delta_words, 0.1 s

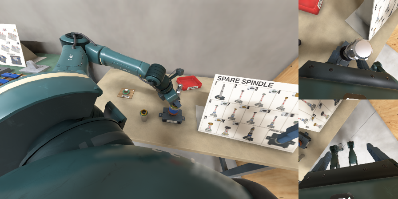R 365 235 57, 0 100 0, 69 0 -72, 110. L 136 367 344, 54 83 16, 27 1 -96, 47. Base. Head 46 46. Camera 509, 0 72 69, 100 0 0

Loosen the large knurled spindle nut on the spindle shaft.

R right 0 L away 1 ccw 21 close 10 B500500500
